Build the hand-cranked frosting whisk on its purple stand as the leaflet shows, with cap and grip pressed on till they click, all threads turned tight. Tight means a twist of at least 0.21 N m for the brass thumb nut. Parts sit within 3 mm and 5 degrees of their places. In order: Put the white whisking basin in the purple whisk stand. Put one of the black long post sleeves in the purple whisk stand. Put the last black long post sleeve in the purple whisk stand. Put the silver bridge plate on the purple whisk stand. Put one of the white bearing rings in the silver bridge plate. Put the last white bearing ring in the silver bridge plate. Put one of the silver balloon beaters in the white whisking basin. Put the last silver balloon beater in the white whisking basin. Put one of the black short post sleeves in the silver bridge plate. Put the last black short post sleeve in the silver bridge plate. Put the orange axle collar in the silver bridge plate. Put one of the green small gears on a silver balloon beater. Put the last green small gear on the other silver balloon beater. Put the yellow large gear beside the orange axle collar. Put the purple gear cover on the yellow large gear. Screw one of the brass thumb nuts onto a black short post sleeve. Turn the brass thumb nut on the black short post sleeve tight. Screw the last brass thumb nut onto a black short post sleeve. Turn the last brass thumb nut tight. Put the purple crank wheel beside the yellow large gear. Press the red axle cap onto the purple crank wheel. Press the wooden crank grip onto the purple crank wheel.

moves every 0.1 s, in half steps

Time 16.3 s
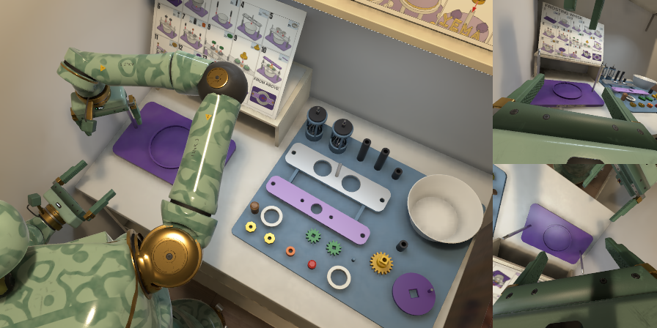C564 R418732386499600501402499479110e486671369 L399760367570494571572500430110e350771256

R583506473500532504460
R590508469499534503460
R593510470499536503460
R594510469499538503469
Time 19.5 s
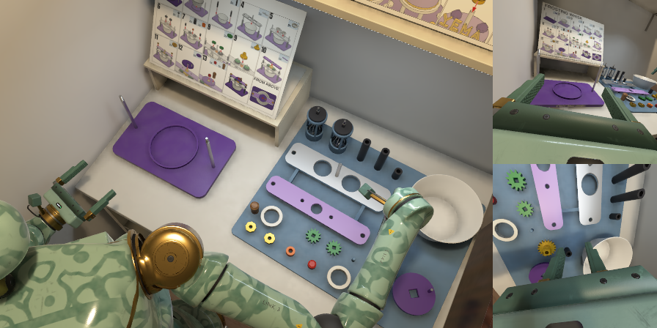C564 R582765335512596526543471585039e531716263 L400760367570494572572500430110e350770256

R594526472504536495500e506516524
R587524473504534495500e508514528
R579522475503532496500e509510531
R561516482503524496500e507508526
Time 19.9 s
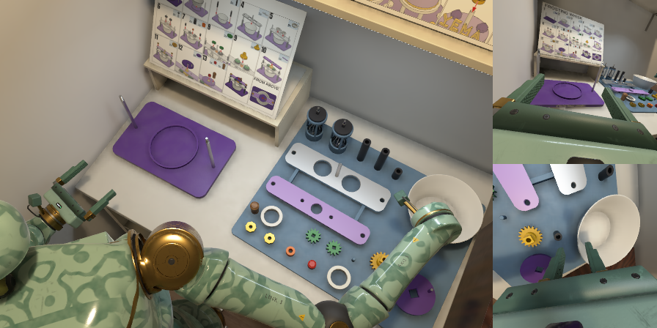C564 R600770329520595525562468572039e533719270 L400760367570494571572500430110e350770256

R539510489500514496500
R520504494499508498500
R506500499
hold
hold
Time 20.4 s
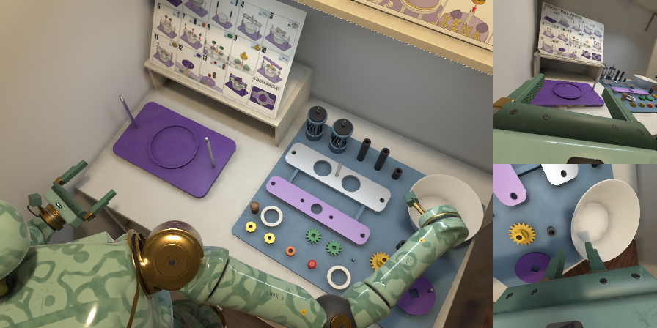C564 R604771328522595524565468569039e534719272 L400760367570494572572500430110e350770256

R500514504499500498500
R501530511e502502508
R502538512499498498500
R503538510
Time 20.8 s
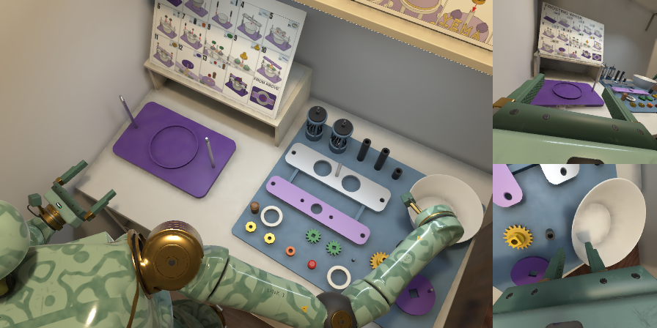C564 R604777330522595523565468569039e534720274 L400760367570494572572500430110e350771256

R507536510499500498500
R507534510
R506528508
R505520504
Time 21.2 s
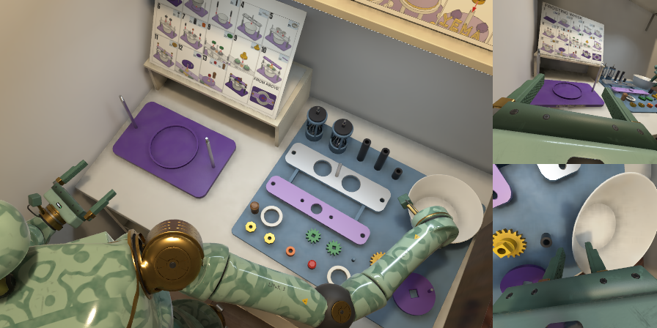C564 R605784332523595523564468569039e534723279 L400760367570494572572500430110e350771256

R501510502
R500502500
hold
R500498500500500500461
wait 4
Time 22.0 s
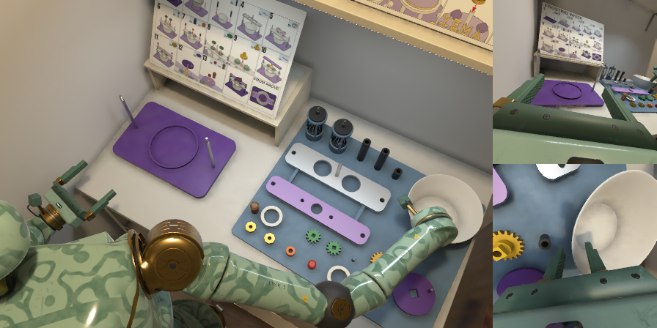C564 R606786333523595523564468569039e534723279 L400760367570494572572500430110e350771256

hold
hold
hold
hold
hold
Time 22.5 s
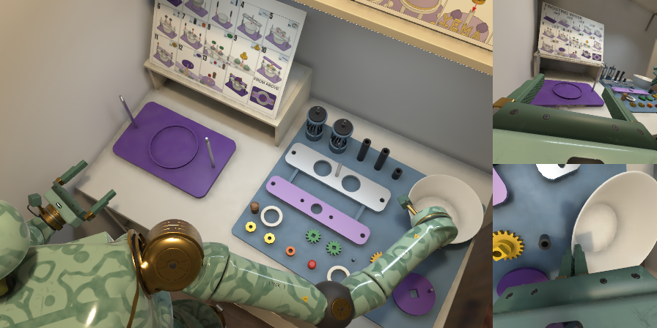C564 R606786333523595523564468569003e534723279 L400760367570494572572500430110e350771256

R497478499
R488454504
R462444513
R432446522
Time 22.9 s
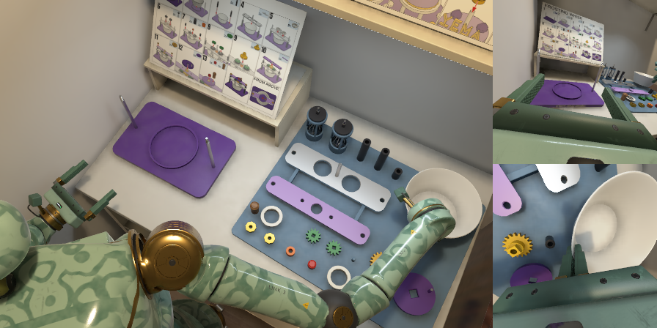C564 R600777334523595522565468569003e534720275 L400760367570494572572500430110e350771256

R413450527e490470446
R406456531e498456458
R404458532e501450468
R404458532e501456475
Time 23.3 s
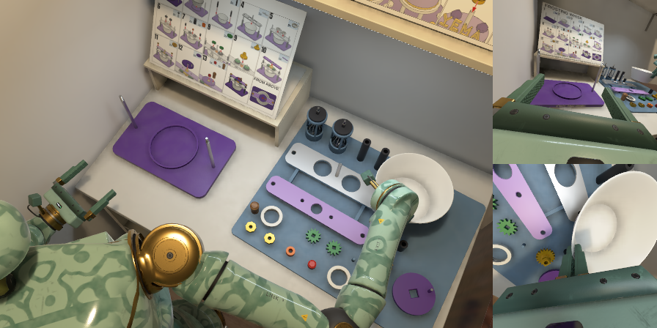C564 R580767341524594522564467569003e533711265 L400760367570494572572500430110e350771256

R404458532e503456485
R403460530
R403460530
R402462533
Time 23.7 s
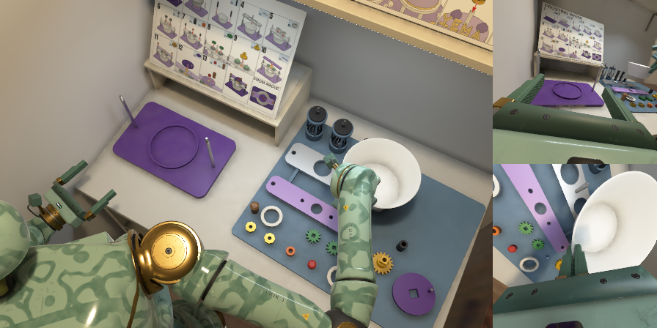C564 R559758348524594523565467569003e534703264 L400760367570494572572500430110e350770256

R403466535e511490521
R402468533e513496529
R400470534e517492541
R400472534e520490551
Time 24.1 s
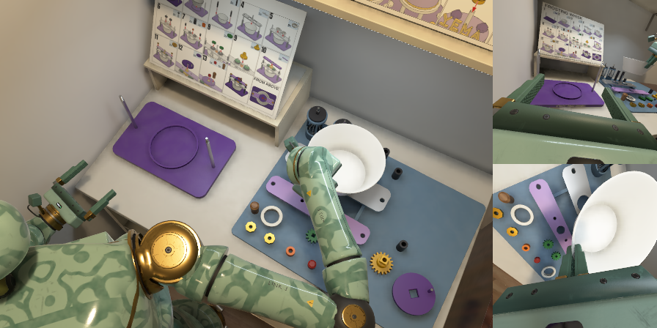C564 R537751355524594523565467569003e537700270 L400760367570494572572500430110e350770256

R400472534e521492561
R400472534
R400472534
R400472534
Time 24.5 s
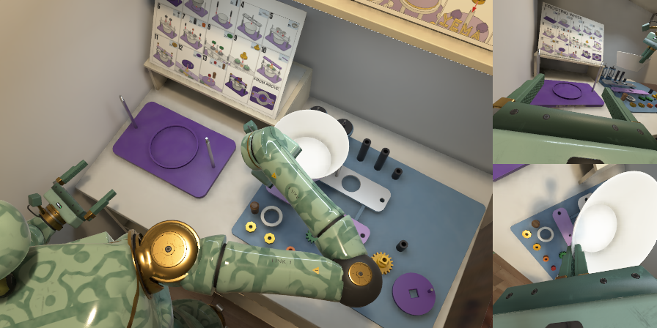C564 R515745362524594523565467569003e542697286 L400760367570494572572500430110e350771256

R400472534
R400472534
R400472534
R400472534
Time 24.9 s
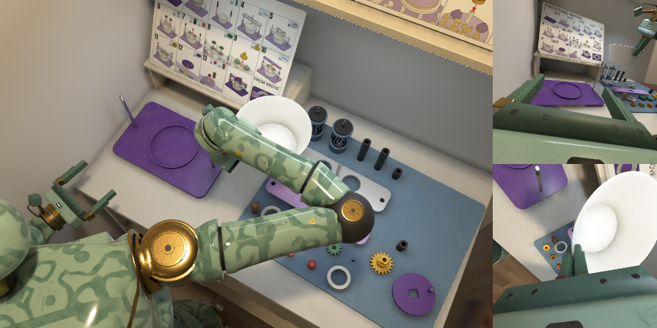C564 R493739369523594523565467569003e541693313 L400760367570494572572500430110e350771256

R400474534
R399478535e448474622 Le500498500
R399482535
R400484534
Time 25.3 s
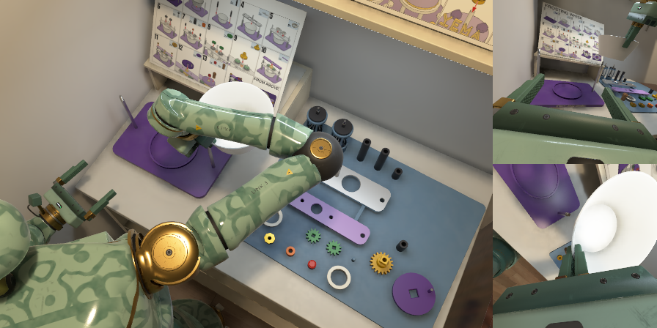C564 R471735377523594523565467569003e529688341 L400760367570494572572500430110e350771256

R398492530
R398496533
R398502533
R400510534
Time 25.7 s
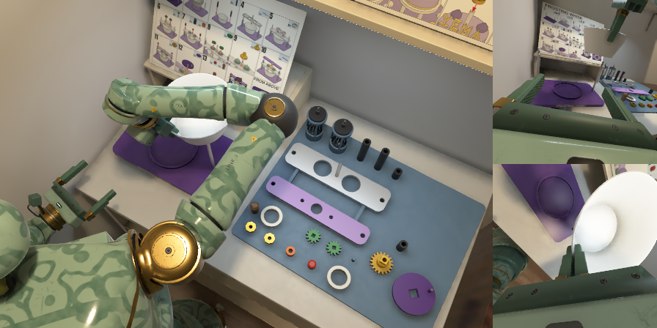C564 R448735384524594523565467569003e510685360 L400760367570494572572500430110e350771256

R410530531
R422554527
R440576520
R458592515
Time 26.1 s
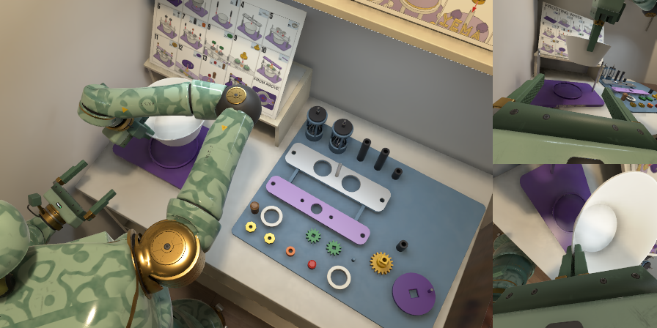C564 R432748389523594523565467569003e492690370 L399760367570494572572500430110e350771256

R470600511e472550510
R473602509501500502500e468540508
R476596510e470536507
R480586508e469534505
